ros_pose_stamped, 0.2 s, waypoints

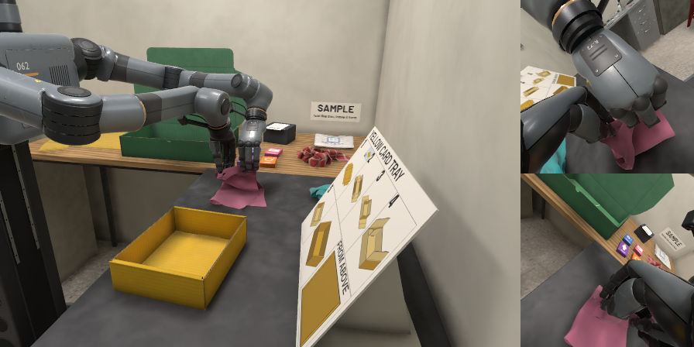R 530 147 86, 4 -11 -99, -1 99 -11, 0, tips 16 39 123, 24 54 125, 6 54 125, -13 48 121. L 609 149 95, 0 -1 -100, -2 100 -1, 0, tips 16 -37 125, 24 -53 126, 6 -52 126, -13 -47 121. Base. Camera 798 -814 444, -14 92 -35, 99 16 1
right_pose: {position: {x: 0.5300, y: 0.1469, z: 0.0862}, orientation: {x: -0.004, y: 0.998, z: -0.053, w: 0.017}}
right_gripper: {position: 0.0000}
right_thumb: {thumb_x: 0.0158, thumb_y: 0.0395, thumb_z: 0.1227}
right_index: {index_x: 0.0241, index_y: 0.0538, index_z: 0.1246}
right_middle: {middle_x: 0.0056, middle_y: 0.0543, middle_z: 0.1248}
right_ring: {ring_x: -0.0126, ring_y: 0.0477, ring_z: 0.1210}
left_pose: {position: {x: 0.6092, y: 0.1487, z: 0.0950}, orientation: {x: 0.009, y: -1.000, z: 0.004, w: 0.002}}
left_gripper: {position: 0.0000}
left_thumb: {thumb_x: 0.0164, thumb_y: -0.0374, thumb_z: 0.1247}
left_index: {index_x: 0.0240, index_y: -0.0533, index_z: 0.1258}
left_middle: {middle_x: 0.0056, middle_y: -0.0523, middle_z: 0.1262}
left_ring: {ring_x: -0.0126, ring_y: -0.0472, ring_z: 0.1209}
base: {forward: 0.0000, left: 0.0000, turn_left: 0.000}

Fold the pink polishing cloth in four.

right_pose: {position: {x: 0.5292, y: 0.1452, z: 0.0844}, orientation: {x: -0.003, y: 0.998, z: -0.053, w: 0.017}}
right_thumb: {thumb_x: 0.0178, thumb_y: 0.0479, thumb_z: 0.1195}
right_index: {index_x: 0.0232, index_y: 0.0474, index_z: 0.1223}
right_middle: {middle_x: 0.0056, middle_y: 0.0509, middle_z: 0.1233}
right_ring: {ring_x: -0.0127, ring_y: 0.0477, ring_z: 0.1210}
left_pose: {position: {x: 0.6093, y: 0.1477, z: 0.0944}, orientation: {x: 0.009, y: -1.000, z: 0.004, w: 0.001}}
left_thumb: {thumb_x: 0.0182, thumb_y: -0.0546, thumb_z: 0.1190}
left_index: {index_x: 0.0230, index_y: -0.0419, index_z: 0.1216}
left_middle: {middle_x: 0.0056, middle_y: -0.0454, middle_z: 0.1230}
left_ring: {ring_x: -0.0129, ring_y: -0.0471, ring_z: 0.1209}
base: {forward: 0.0000, left: 0.0000, turn_left: -0.001}
